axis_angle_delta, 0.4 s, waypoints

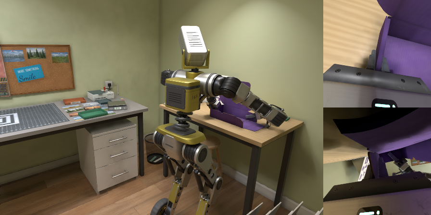R 530 -142 37, 13 91 -39, -99 14 0, 11. L 495 94 25, 56 -9 -82, -15 -99 0, 9. Base. Camera -928 -711 531, 67 68 -29, 71 -70 1

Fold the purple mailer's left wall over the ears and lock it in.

right position: -0.7 -6.4 3.0; rotation: 0.27 -0.09 0.96 0.2; gripper: 1.7
left position: 0.0 -0.1 -0.3; rotation: 0.27 -0.77 0.57 0.9; gripper: 0.5
base: 0.0 0.0 0.0
